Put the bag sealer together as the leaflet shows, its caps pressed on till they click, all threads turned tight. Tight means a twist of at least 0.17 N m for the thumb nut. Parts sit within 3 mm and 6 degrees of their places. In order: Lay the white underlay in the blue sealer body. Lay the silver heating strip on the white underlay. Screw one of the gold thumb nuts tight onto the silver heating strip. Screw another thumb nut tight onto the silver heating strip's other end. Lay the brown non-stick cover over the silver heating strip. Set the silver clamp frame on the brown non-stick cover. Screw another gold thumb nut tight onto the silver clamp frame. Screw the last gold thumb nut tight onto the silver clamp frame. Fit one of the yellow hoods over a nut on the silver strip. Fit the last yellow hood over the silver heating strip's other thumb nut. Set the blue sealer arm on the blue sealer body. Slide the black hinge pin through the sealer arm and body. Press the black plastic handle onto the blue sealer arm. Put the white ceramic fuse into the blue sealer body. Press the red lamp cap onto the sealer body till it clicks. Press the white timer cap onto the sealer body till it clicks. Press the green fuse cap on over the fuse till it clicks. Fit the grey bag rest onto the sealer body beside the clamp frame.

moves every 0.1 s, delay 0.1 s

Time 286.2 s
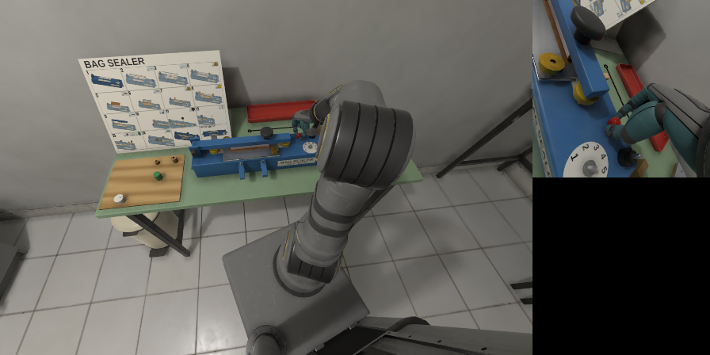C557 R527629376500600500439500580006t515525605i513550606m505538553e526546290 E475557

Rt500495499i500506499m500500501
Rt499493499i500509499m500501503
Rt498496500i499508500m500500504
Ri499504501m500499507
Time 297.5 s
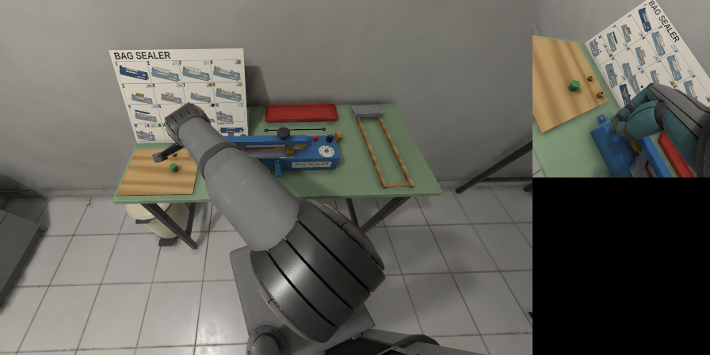C557 R463614348500600501470500595000t512533604i515542605m506536558e512549258 E486557

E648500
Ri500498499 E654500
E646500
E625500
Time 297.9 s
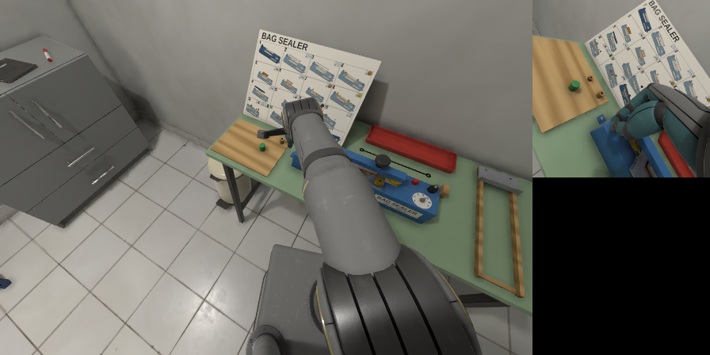C557 R535614348500600500530500596000t512533604i515542605m506536558e525549246 E521557

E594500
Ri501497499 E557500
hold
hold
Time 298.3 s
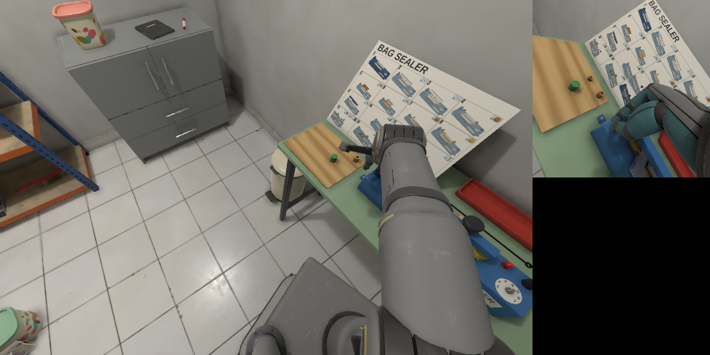C557 R570614331501600500559500581000t512533604i515542605m506536558e528549237 E540557

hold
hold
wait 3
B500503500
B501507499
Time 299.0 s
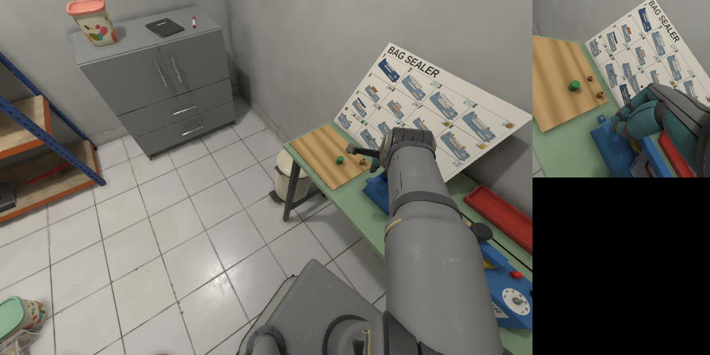C557 R570614330500600500559500581000t512533604i515542605m506536558e528549237 E540557

R500500501 B502512498
R500500501 B503517497
B504522496
B505527495
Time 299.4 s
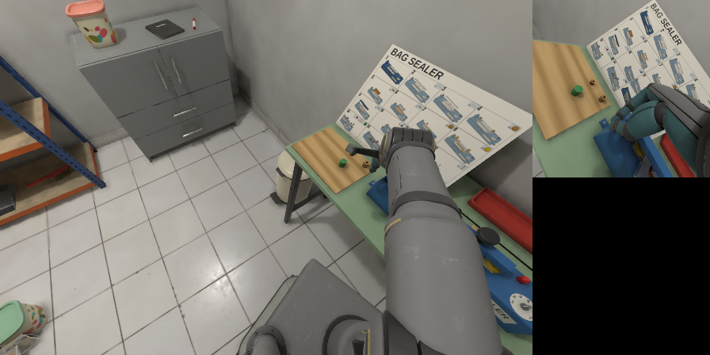C557 R570614330501600500559500581000t512533604i515542605m506536558e529549236 E540557

B505531495
B506536494
B507540493
B508545492
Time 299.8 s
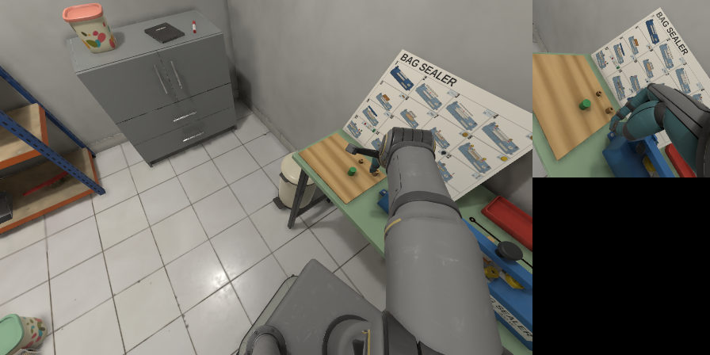C557 R570614330501600500559500581000t512533604i515542605m506536558e529549235 E540557

B508549491
B508553491
B509556490
B510560490
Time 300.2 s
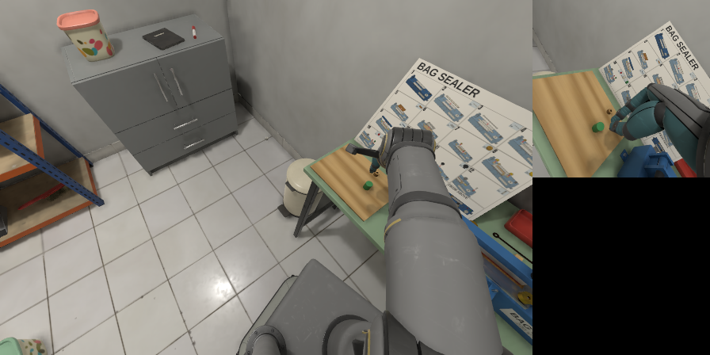C557 R570614330501600500559500581000t512533604i515542605m506536558e530549235 E540557

B511563489
B512566489
B512569488
B512572487
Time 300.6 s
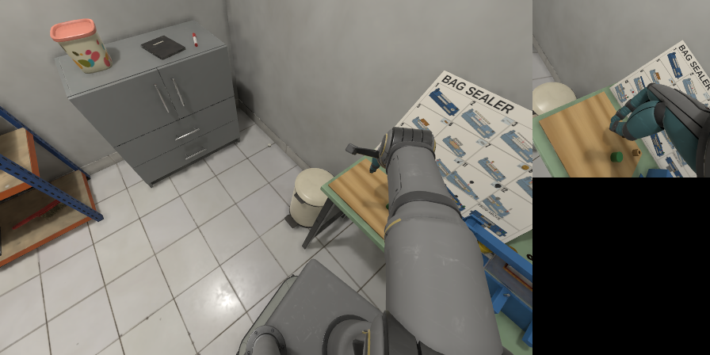C557 R570614330500600500559500581000t512533604i515542605m506536558e530549234 E540557

B513574487
B513576487
B514577487
B514579486
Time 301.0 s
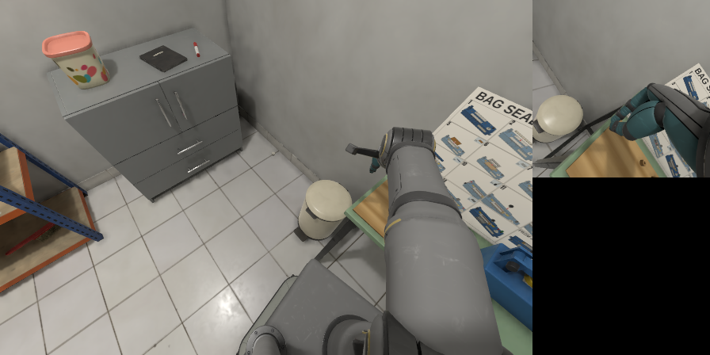C557 R570614330501600500559500581000t512533604i515542605m506536558e528549237 E540557

B514580486
B514581486
B514581486
B514581486
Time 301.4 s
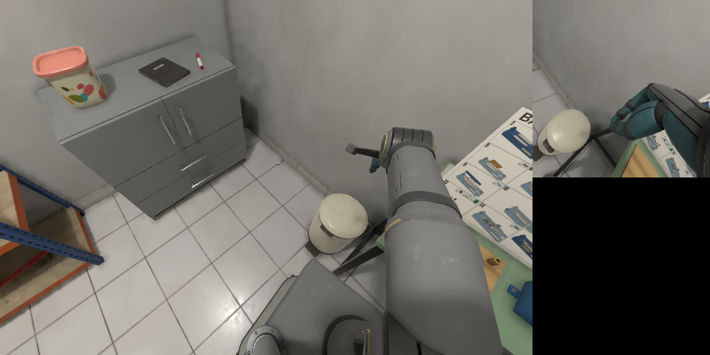C557 R570614330501600500559500581000t512533604i515542605m506536558e528549237 E540557

Ri500496499 B514581486
Rt501504499 B514581486
B514580486
B514579486
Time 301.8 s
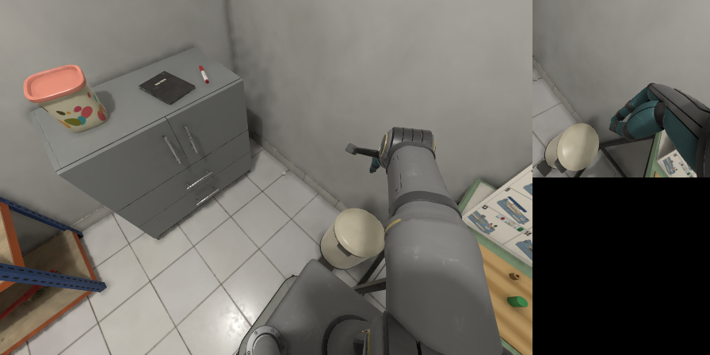C557 R571614330501600500559500581000t512533604i515542605m506536558e528549237 E540557

B513577487
Ri500497499 B513575487
B513573487
B513572487
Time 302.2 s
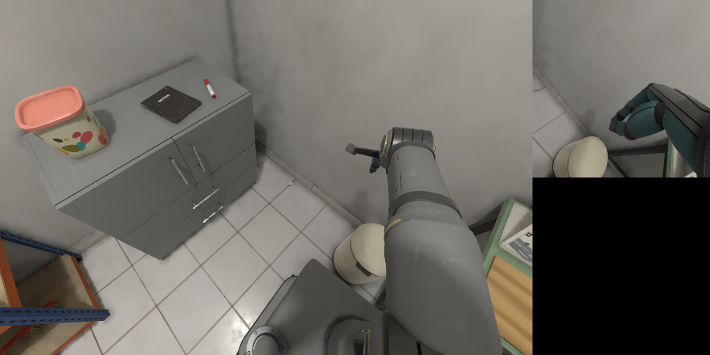C557 R571614330501600500559500581000t512533604i515542605m506536558e528549237 E540557

Rt501504499 B512569488
B511566489
Rt501503499 B510563489
Ri501498499 B510560490
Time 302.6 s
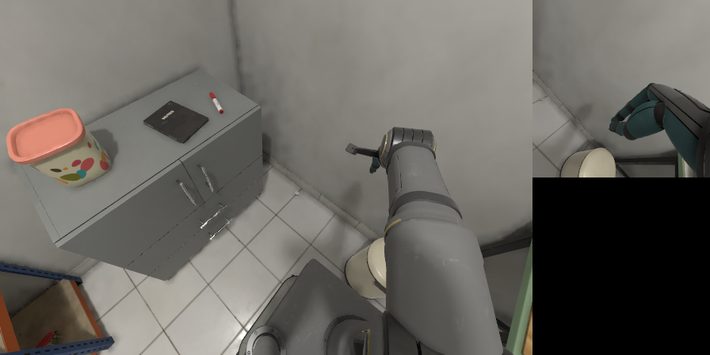C557 R571614330501600500559500581000t512533604i514542605m506536558e530549235 E540557

B510556490
B509552491
Rt500504499 B508548492
B507545493
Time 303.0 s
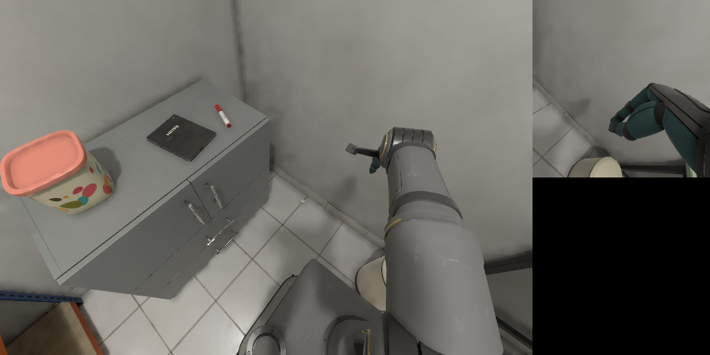C557 R571614330501600500559500581000t512532604i515540605m506536558e529549235 E540557

B507540493
Ri500501500 B506536493
Rt501504499 B505531494
B504526495
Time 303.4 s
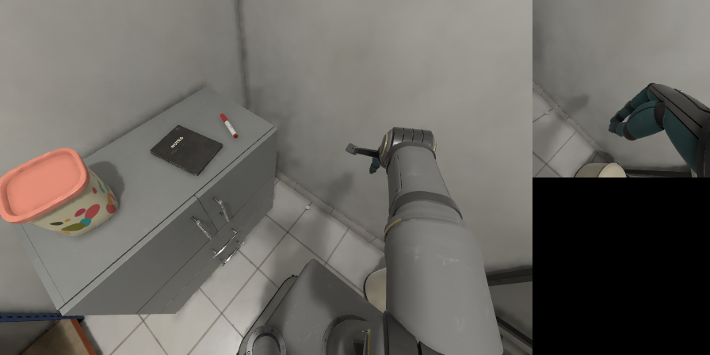C557 R571614330501600500559500581000t512532604i515540605m506536558e529549236 E540557

B504521497
B503517497
Rm500500501 B502512498
B501507499
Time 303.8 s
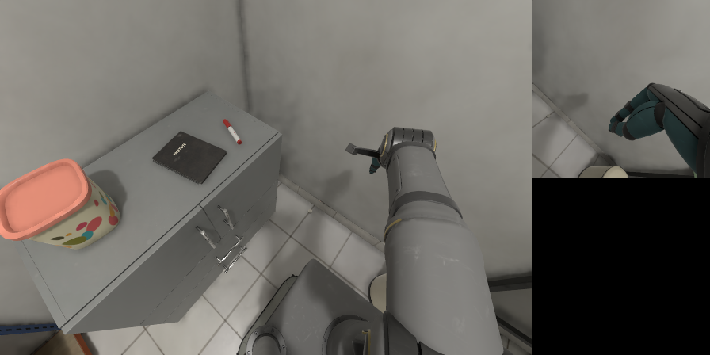C557 R571614330501600500559500581000t512532604i515540605m506536558e528549237 E540557

Rt500503499 B502504500
Ri500501500 B508508500
B518517500
Ri500501500 B528527500
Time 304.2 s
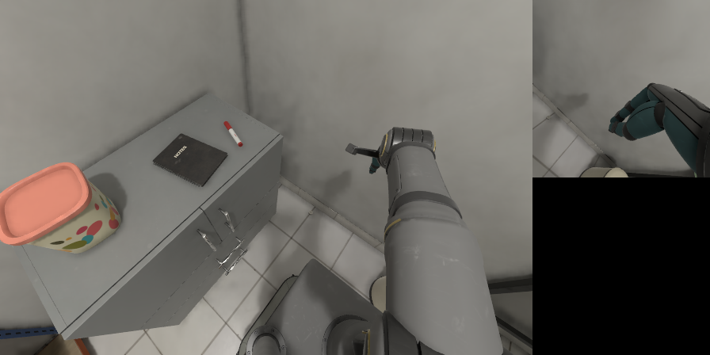C557 R570614331501600501559499581000t512532604i515540605m506536559e528549238 E540557

B536535500
B543541500
Rm500500499 B547546500
B549548500
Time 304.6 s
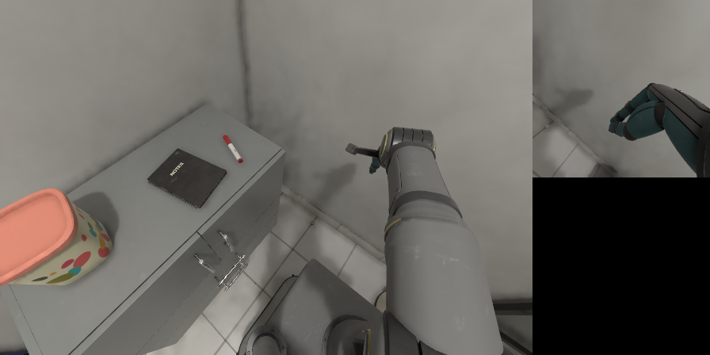C557 R570614330500600500559500581000t512532604i515540605m506536558e528549234 E540557

B547546500
B544542500
B537536500
B529529500
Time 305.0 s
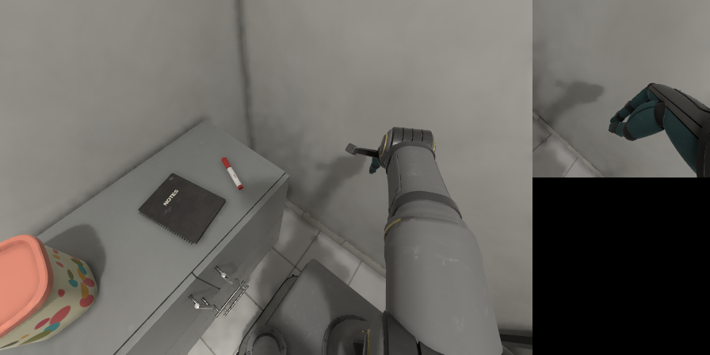C557 R571614330501600500559500581000t512532604i515540605m506536558e528549237 E540557

B520520500
hold
Rt500503498
hold
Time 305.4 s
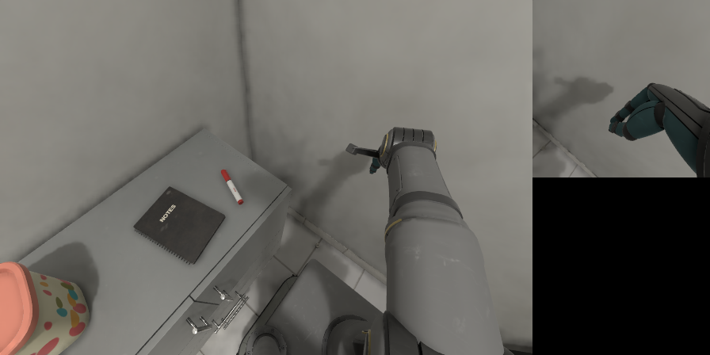C557 R571614330500600500559500581000t512532604i515540605m506536558e528549237 E540557

Rt500504498
Ri500501500
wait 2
R501500500t501503499
R501503500
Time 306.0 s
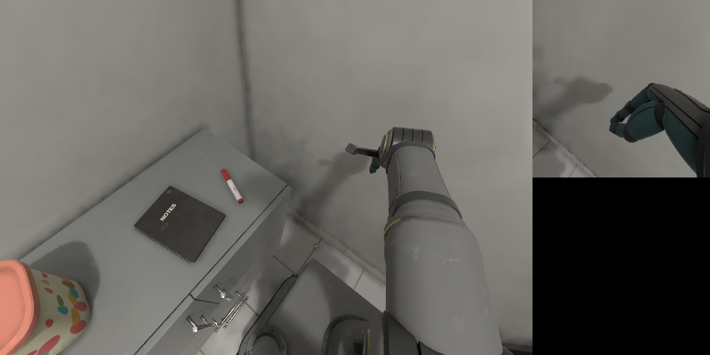C557 R570614330501600500559500581000t512532603i516540605m506536558e528549237 E540557

R501506500i500501500e500506500
R501510500e500511500
R501514500i500501500e500517499
R501518500e500520500
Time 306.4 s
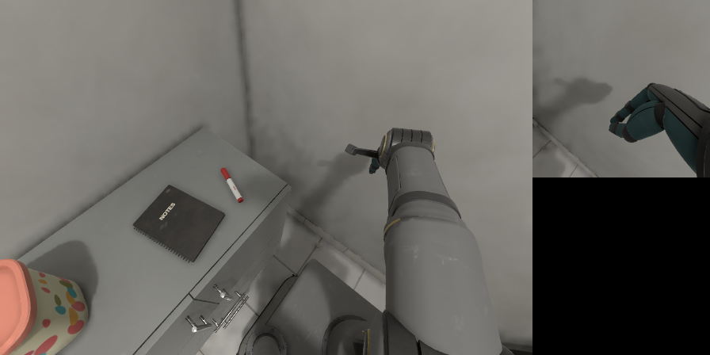C557 R570614330501600500559500581000t512532603i516540605m506536558e528549237 E540557

R501522500i500501500e500523500
R501526500e500525500
R501529500e500526501
R501532500i500501500e501526501
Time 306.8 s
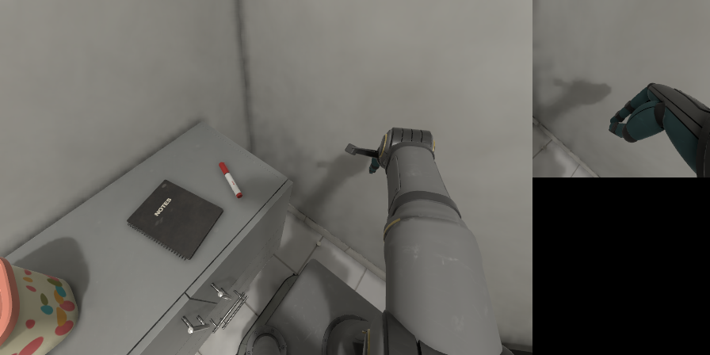C557 R570614330501600500559500581000t512532603i516540605m506536558e528549237 E540557

R501530500e500526501
R501527500e500526500
R501525500i500501500e500526500
R501525500e500526499
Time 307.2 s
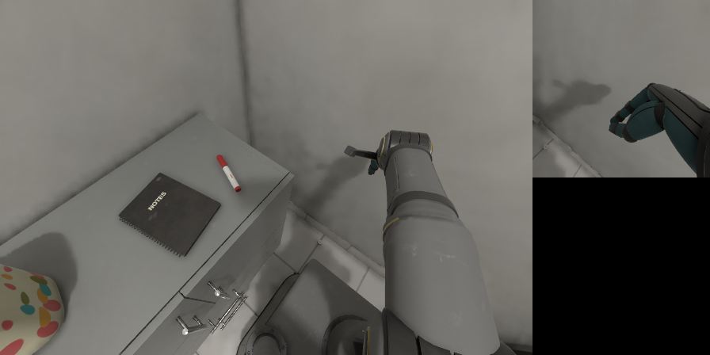C557 R571615330501600500559500581000t512532603i516540605m506536558e528549238 E540557

R501525500e500526500
R501526500i500501500e500526500
R501527500e500526500
R501526500e500526500
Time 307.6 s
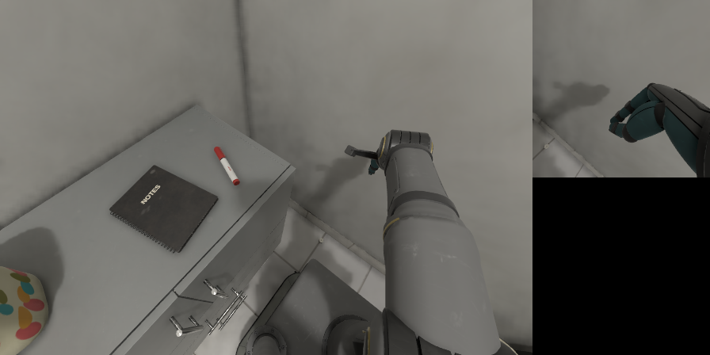C557 R571616330501600500559500581000t512532603i516540605m506536558e528548238 E540557

R501526500e500526500
R501525500e500526499
R500527499e500526500
R500526499e500526500
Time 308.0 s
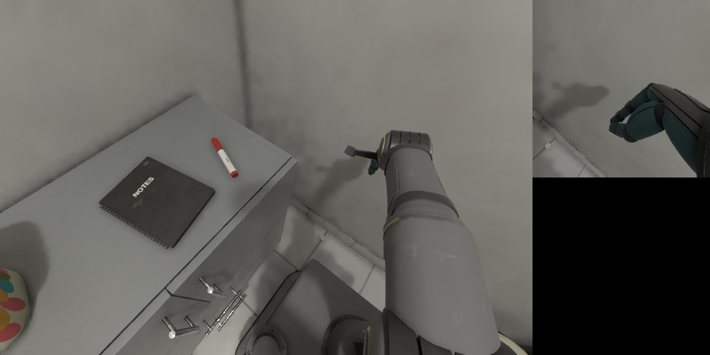C557 R570616330501600500559500581000t512532603i516540605m506536558e528548238 E540557

R501525500e500526500
R501524500e500526500
R501524500e500526500
R500526500e500526500
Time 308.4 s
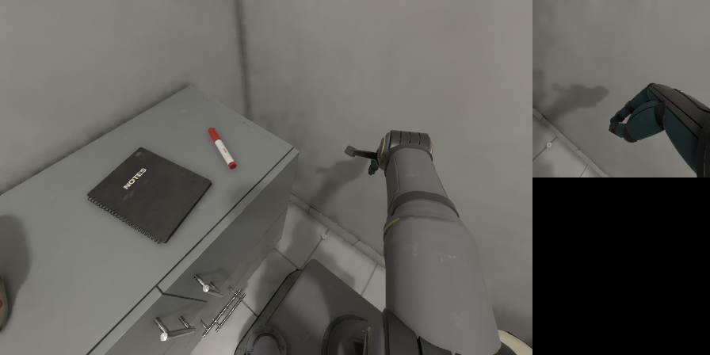C557 R570615330501600500559500581000t512532603i516540605m506536558e528549237 E540557

R501526500e500526500
R501526500t500503499e500526500
R501526500e500526500
R501525500e500526500
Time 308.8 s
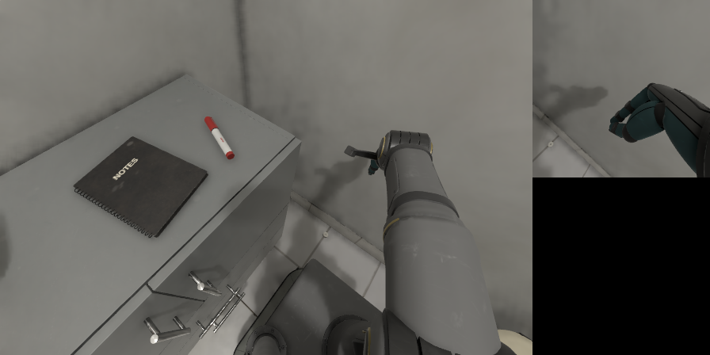C557 R570616330501600500559500581000t512531603i516540605m506536558e528549237 E540557

R501526500e500526500
R501525500e500526500
R500526500e500526500
R501526500e500526500
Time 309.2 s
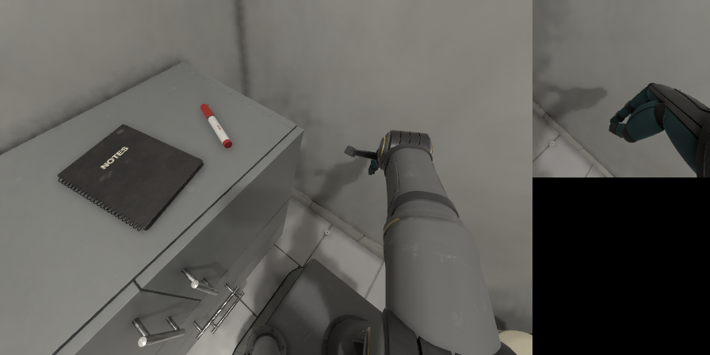C557 R570616330501600500559500581000t512531603i516540605m506536558e528549238 E540557

R501526500e500526500
R501525500e500526500
R500526500e500526500
R500525500e500526500
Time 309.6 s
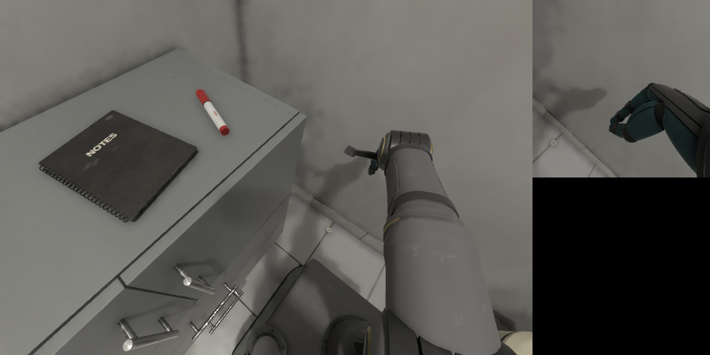C557 R570616330501600500559500581000t512531603i516540605m506536558e528548238 E540557

R501525500e500526500
R501525500i500501500e500526500
R501525500e500526500
R500526500e500526500
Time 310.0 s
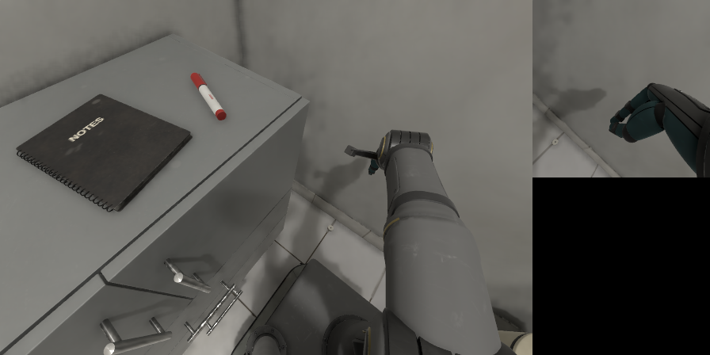C557 R570615330501600500559500581000t512531603i516540605m506536558e528548238 E540557

R500525500e500526500
R500524500e499526499
R501520500e499526499
R501516500e499523499
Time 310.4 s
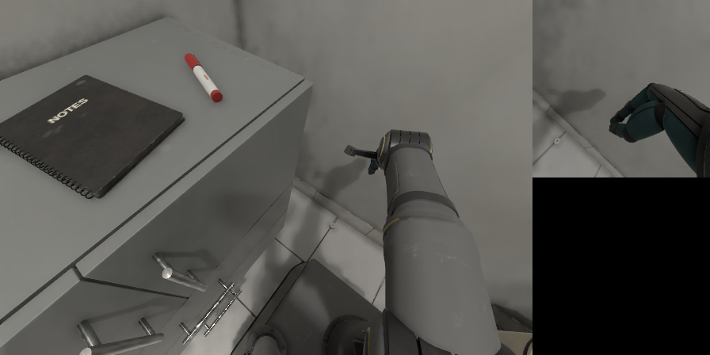C557 R570614331501600500559500581000t512531603i516540605m506536558e528548237 E540557

R501512500e500516499
R501508499e500509499
R501505499e500504500
hold
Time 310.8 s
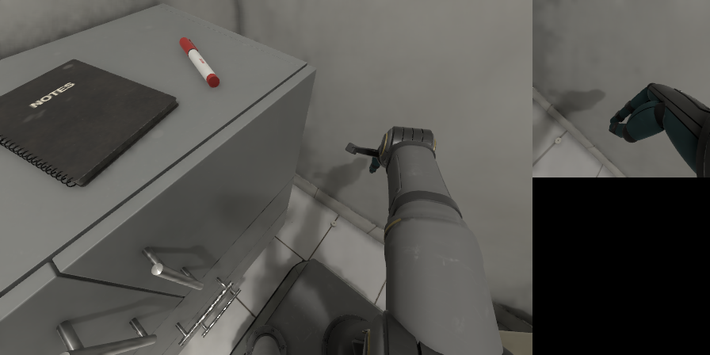C557 R570614330501600500559500581000t512531603i516540605m506536558e528549237 E540557

hold
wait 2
Re510496497
Re520493494
Re527492492
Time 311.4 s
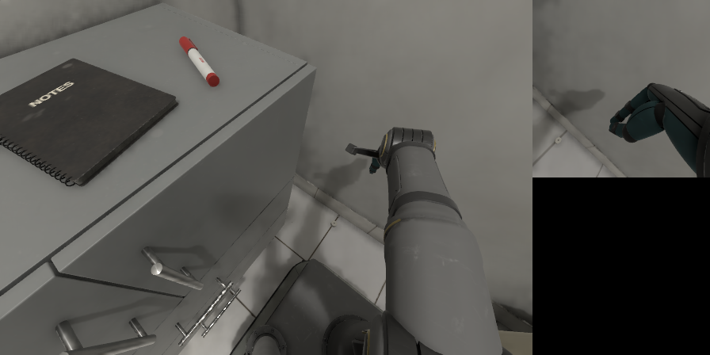C557 R571614330501600500559500581000t512531603i516540605m506536558e530548236 E540557

Re528493493
Re526495494
Re523496496
Ri500501500e519497497
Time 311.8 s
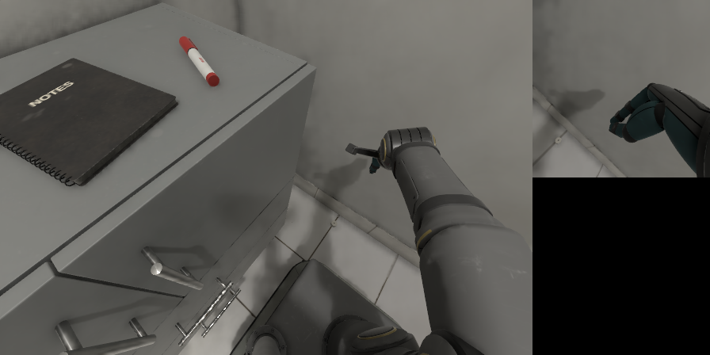C557 R570614330501600500559500581000t512531603i516540605m506536558e539546234 E540557

Re516497498
hold
Re512499499
hold
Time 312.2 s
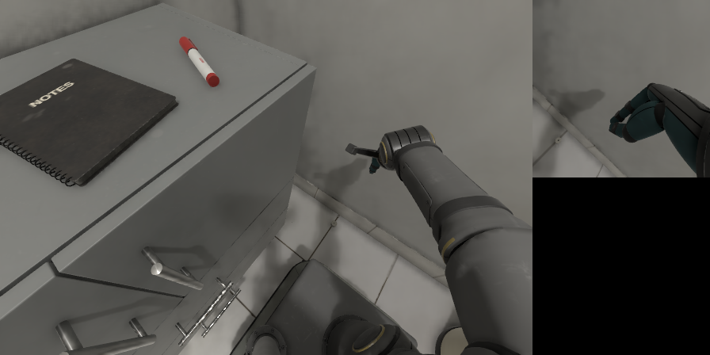C557 R571614330501600500559499581000t512531603i516540605m506536558e544545233 E540557

Re511500499
hold
Re509500499
hold
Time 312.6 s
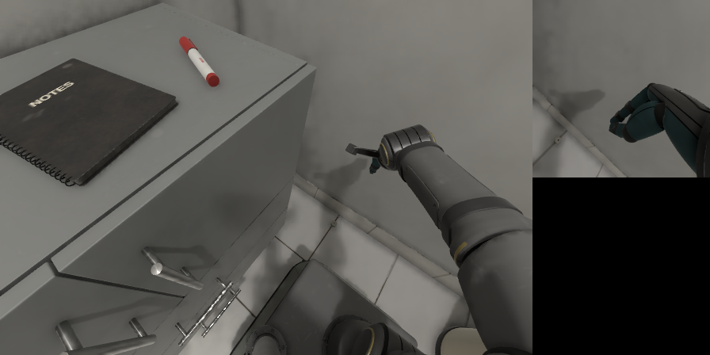C557 R570614330501600500559500581000t512531603i516540605m506536558e547545233 E540557

Re508500499
hold
Re507500500
R501501500
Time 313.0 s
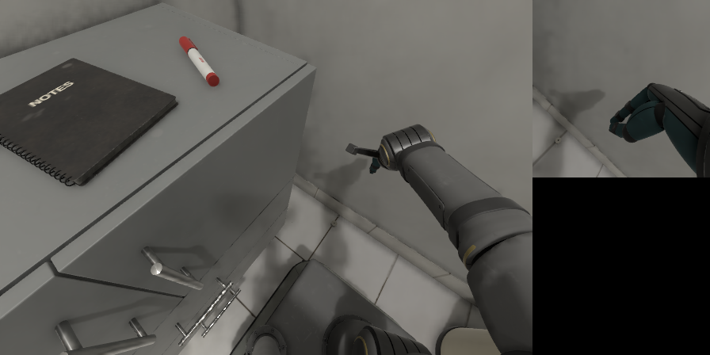C557 R570614330501600500559499581000t512531603i516540605m506536558e549545232 E540557

R501509500501500501500t500497500i500507501
R503519501502500503500t500485501i498521503m500500503
R506536501504500506500t500477501i499530502m500500504
R509550501505501508500t500479500i497530500m500500504
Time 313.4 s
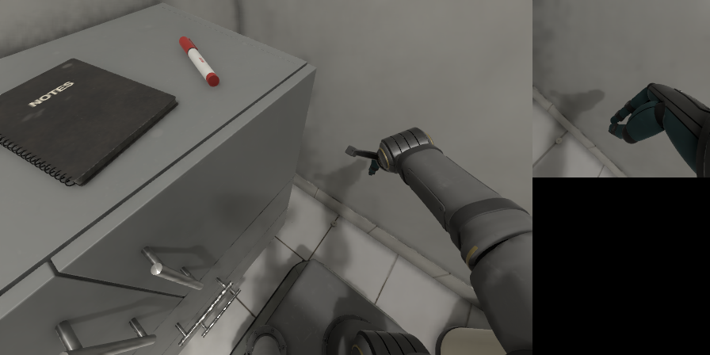C557 R571618331499600502559500581006t512524604i515549607m506536559e550545234 E540557

R511560501507501509500t500488500i498520499
R511564501507501510500t501495500i499510498
R511565501508501510500t501499500i500505498
R511565501508501510500i500503498
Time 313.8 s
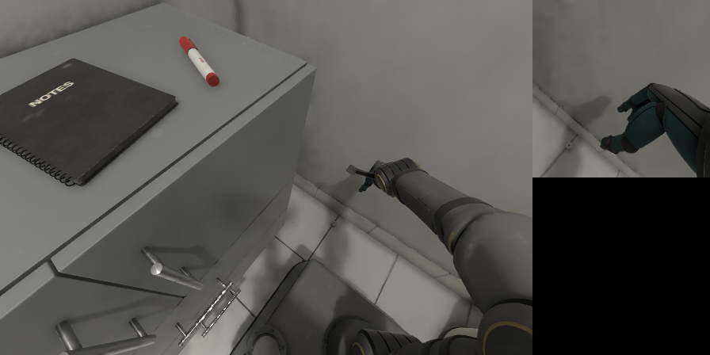C557 R575641332487599510560500580033t512508604i513571608m506536562e552547245 E540557

R510565501508501510500t500501500i500499498e497519556
R512564501508501509500t500501500i500498498
R513564501508501509500
R512565501508501509500t500501500
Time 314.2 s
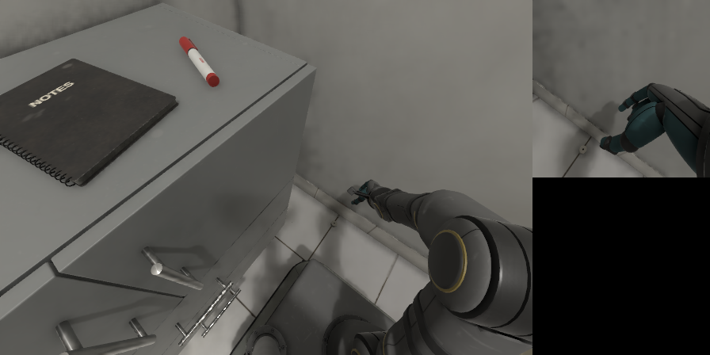C557 R577661332477596518561500579031t513509604i513570606m506536562e552555265 E540557

R511566501508501510500t500501500i499499500
R511566502508501510500e521557552
R511566502508501510500i500499500
R511566502508501509500
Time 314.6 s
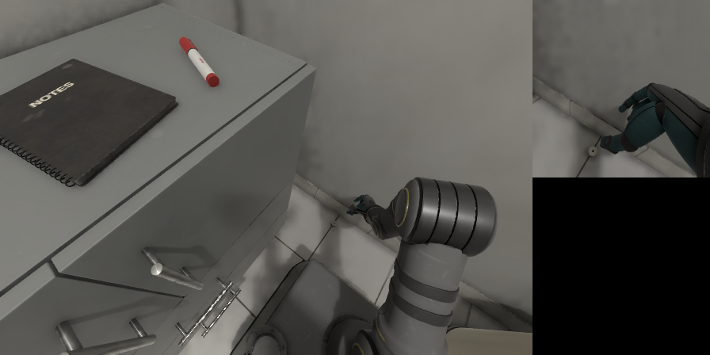C557 R581684333466590526562500579030t513509604i512569605m506536562e559573283 E540557

R511566501508501509500
R511566501508501509500e530574520
R510566501509501510500e530575511
R510566502509502510500e526577504
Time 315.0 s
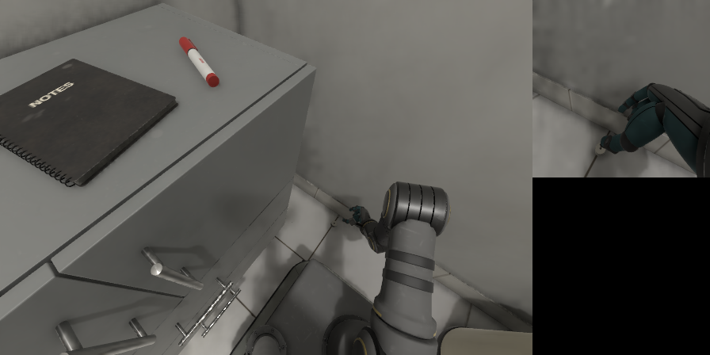C557 R584706334457583534562500578030t513510604i513568605m506536562e569597291 E540557

R510565502508502509500
R510562502508501509500
R508552501506501507500
R506538501505501505500
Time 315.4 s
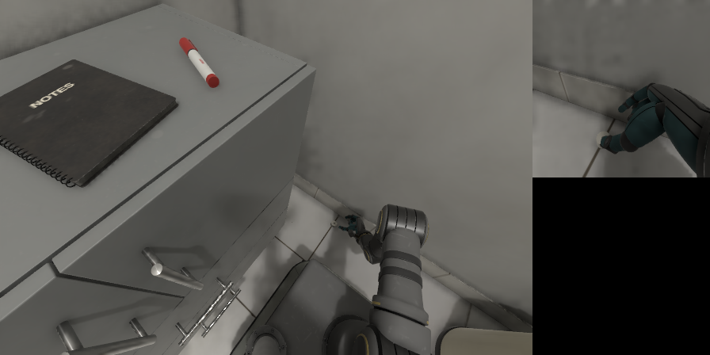C557 R587729334448574542563500578030t513510604i513568605m506536562e577623288 E540557

R503521501
hold
hold
hold
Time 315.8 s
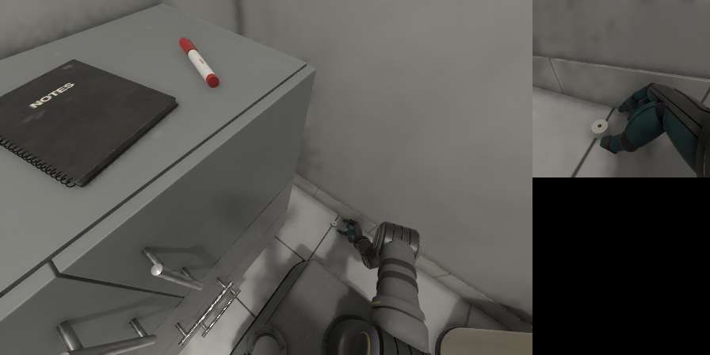C557 R588736335446571545564500577030t513510604i513568605m506536562e579630285 E540557

hold
hold
R500500501
hold
hold
R500500500
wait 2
R496507504500500501500
R491514508
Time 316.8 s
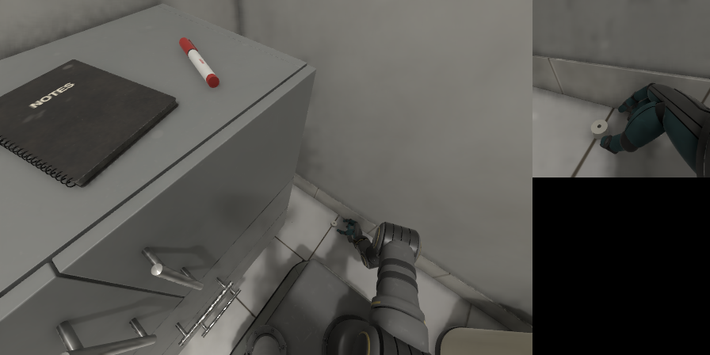C557 R588736335446571545564500577030t513510604i513568605m506536562e578630285 E540557

R488518510
R488516510
R490513509
R492510507
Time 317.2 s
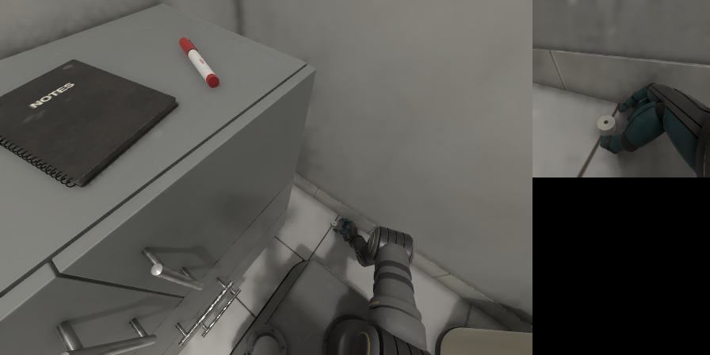C557 R584743339445571545564500577030t513510604i513568605m506536562e576637284 E540557

R495506504
hold
hold
hold
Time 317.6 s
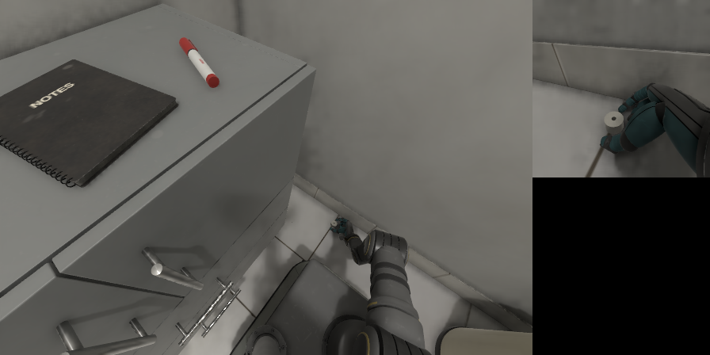C557 R583744340445571545564500577030t513510604i513568605m506536562e576638283 E540557

Rt500503500i500497500
Rt500505500i500495500
Rt500505500i500495500
Rt500504500i500495500
R500500500t500504500i500495500
